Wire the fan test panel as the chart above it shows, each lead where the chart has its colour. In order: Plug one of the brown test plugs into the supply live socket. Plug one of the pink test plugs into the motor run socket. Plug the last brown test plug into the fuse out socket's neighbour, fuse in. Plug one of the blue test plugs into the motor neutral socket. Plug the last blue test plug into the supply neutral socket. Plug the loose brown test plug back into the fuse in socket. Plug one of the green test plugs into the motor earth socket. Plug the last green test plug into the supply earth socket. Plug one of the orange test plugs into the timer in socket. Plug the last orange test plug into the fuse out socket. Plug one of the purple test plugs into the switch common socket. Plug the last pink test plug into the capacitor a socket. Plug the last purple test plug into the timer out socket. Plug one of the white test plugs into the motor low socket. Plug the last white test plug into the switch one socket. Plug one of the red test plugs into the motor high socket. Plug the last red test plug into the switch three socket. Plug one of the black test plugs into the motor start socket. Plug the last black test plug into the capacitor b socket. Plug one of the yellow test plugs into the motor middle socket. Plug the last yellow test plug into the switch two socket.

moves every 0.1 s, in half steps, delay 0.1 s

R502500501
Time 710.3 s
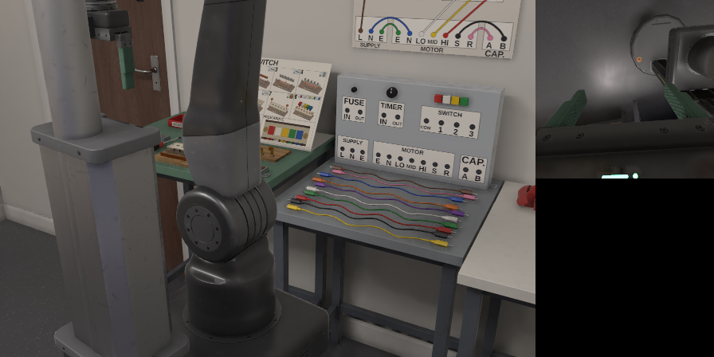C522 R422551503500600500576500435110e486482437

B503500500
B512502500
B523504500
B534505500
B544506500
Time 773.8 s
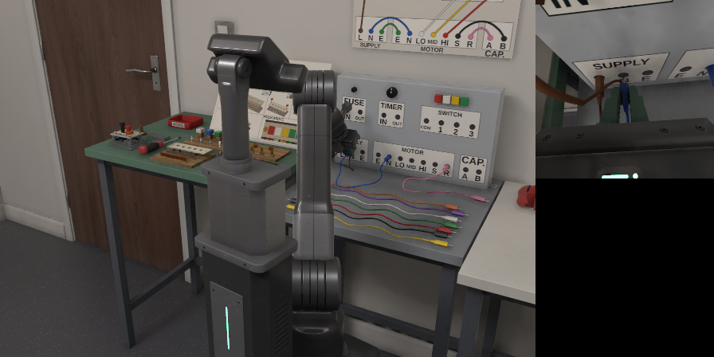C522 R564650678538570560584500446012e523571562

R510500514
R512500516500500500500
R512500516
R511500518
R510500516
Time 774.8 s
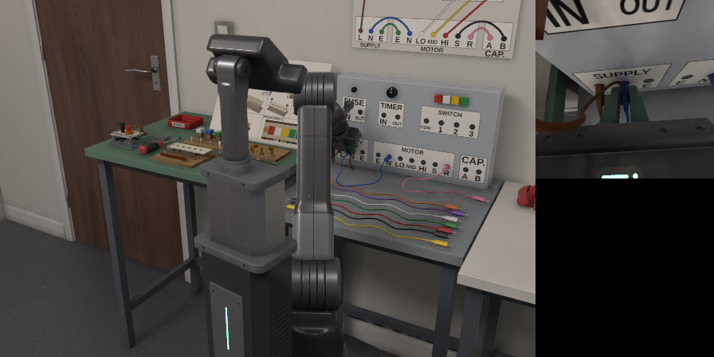C522 R566650680538571559584500446012e523572564

R479500466
R467498446
R462496440
R469494451
R480496464
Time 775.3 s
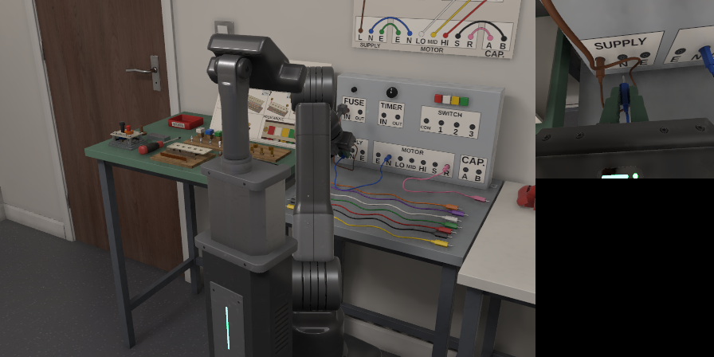C522 R558649668539570560584500446012e521567553

R491498481
R498498493
hold
hold
R506500506
R512500516
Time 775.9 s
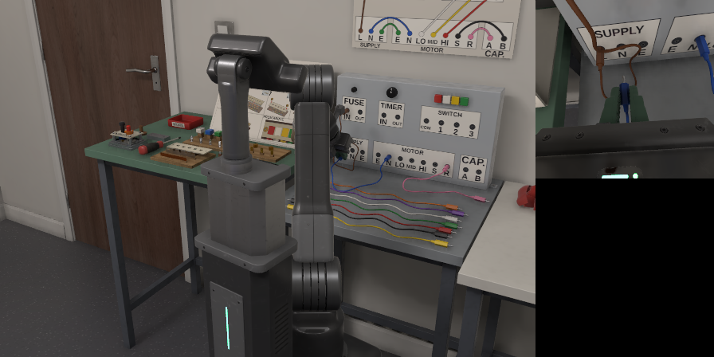C522 R557649666539570560584500446012e520566552

R520502529
R526502538
R521502532499500502500
R514500521
R507496511
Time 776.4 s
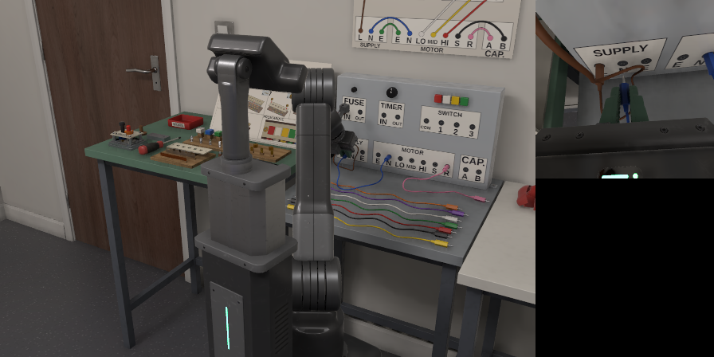C522 R562650674538571559584501446012e522570559

hold
hold
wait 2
R503498499
R506498502
R506498506
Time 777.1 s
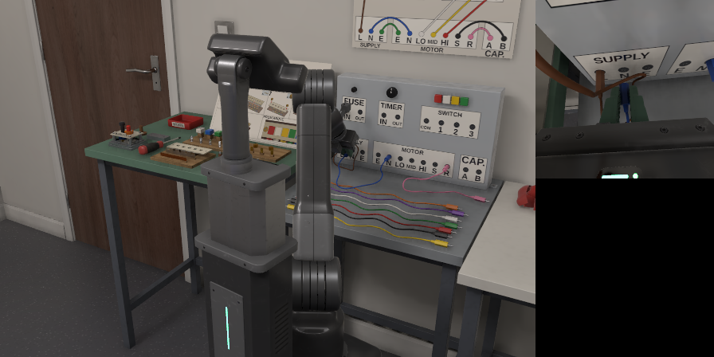C522 R563650676538571559584500446012e523570560

R506498508
R508498509
R509496511
R510498514
R512500516
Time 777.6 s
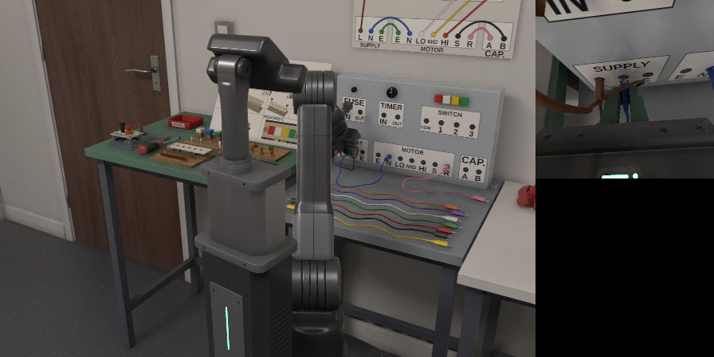C522 R565650678538571559584500446012e523572563

R512500516500498500500
R511500518
hold
R507500511
hold
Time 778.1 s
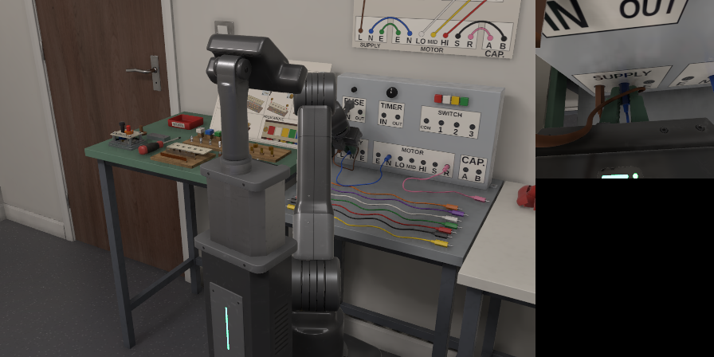C522 R566650680537572558584500446012e524573564

hold
R505500506
R502500501503500499510
R500500500503500499509
hold
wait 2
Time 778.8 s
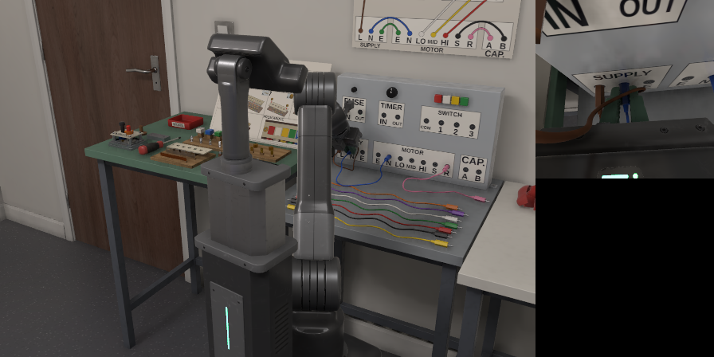C522 R566650680538572559584500446022e524572564

hold
hold
R498492493500502500500
R495486490500504500500
R490472480500510500500
R484456470500518500500
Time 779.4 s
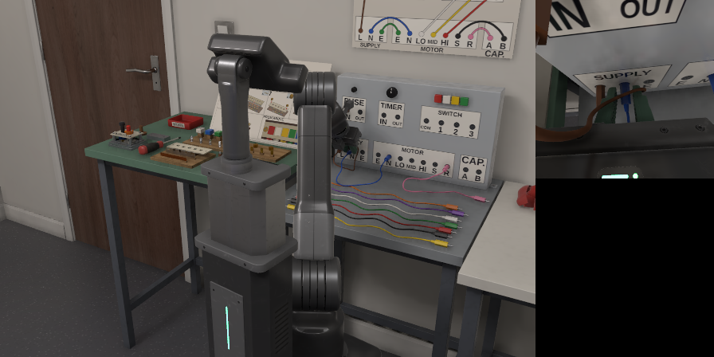C522 R565649679539572558583500444021e523571562

R477440459500522500500
R472434449501524498500
R465428443500526500500
R463426438500528500500
R466428435500528500500
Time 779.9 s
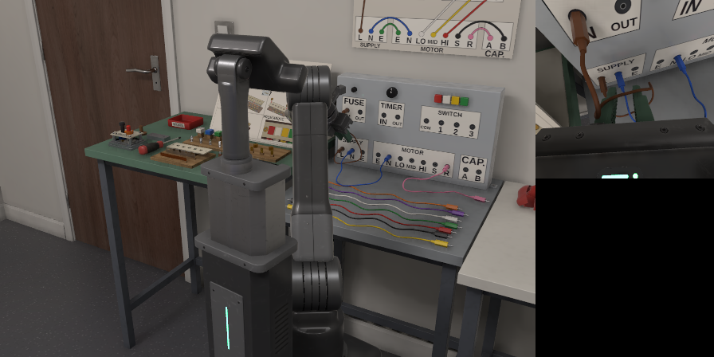C522 R558631667551571548568500427021e517565549

R474436431500528500500
R495460429500528500500
R521486427500528500500
R547510425500528500500
R562526423498528499500
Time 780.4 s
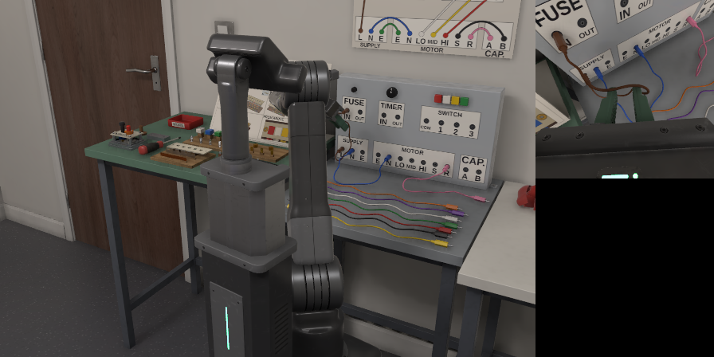C522 R557621647562571533547501412021e516561538

R568532423498528499500
R573536420498530499500
R579538408497532501500
R582538398497534501500
R503496490502500501500 B500500500
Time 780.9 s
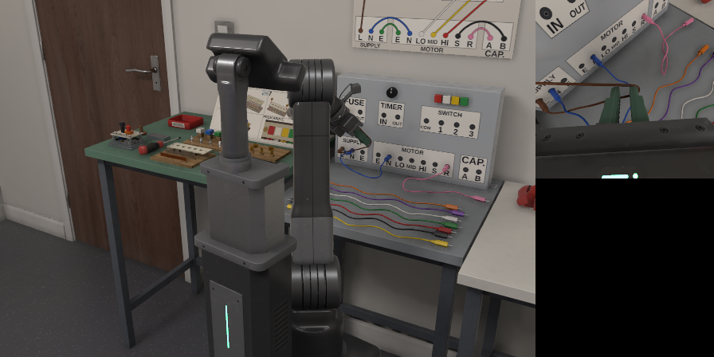C522 R575630630568571518525501403021e520559532

R457474558504482499491
hold
hold
hold
R504502493500502500509
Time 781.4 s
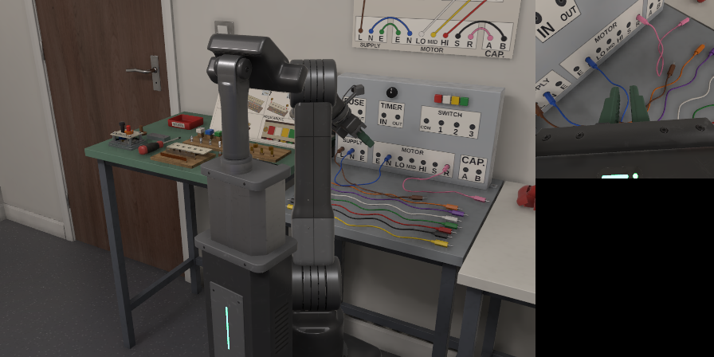C522 R572628634567570523529503404012e519560534

R511508485500504500500
R525520466500508500500
R539532449498514499500
R550544436498518499500
R556552428498520499500
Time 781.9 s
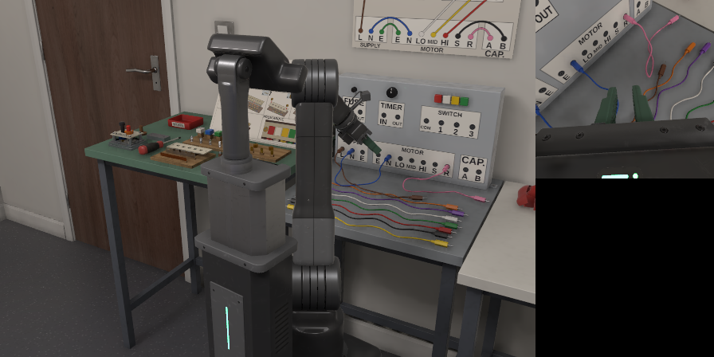C522 R579634626569570517521502402021e521559533

R558554424497520501500
R556554429497522501500
R554552450500522500500
R550550474500520500500
R541542502498518499500
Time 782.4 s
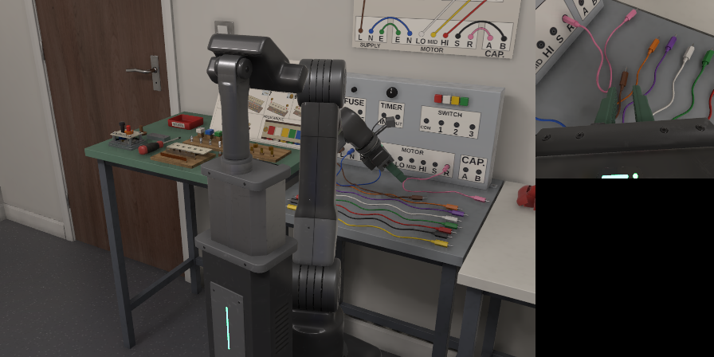C522 R595649609571571502501501400021e526561537

R531528522498516499500
R518516522498510499500
R509506511500506500500
hold
R500498500500500500500
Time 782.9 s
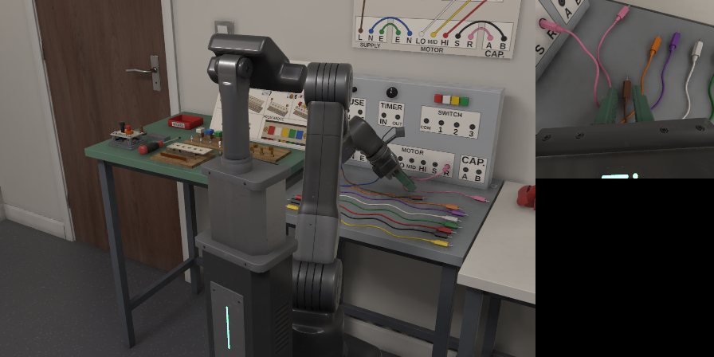C522 R601655613570571493490500400021e529564547

hold
hold
R505506497500506500500
R510514495500512500500
R514524494500516500500
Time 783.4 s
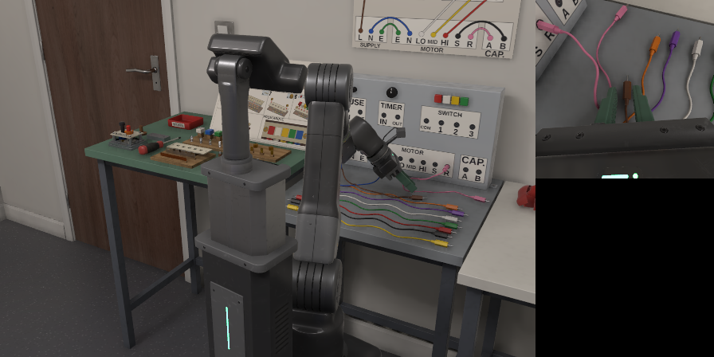C522 R602656613570571490486500401021e530565549

R515528492500516500500
R512522495
R505514497
hold
hold
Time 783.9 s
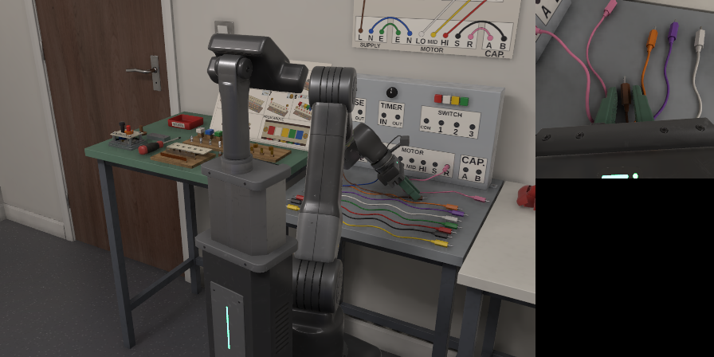C522 R604662612569571485479500402021e533567554

R501498498500502500479
hold
hold
hold
hold
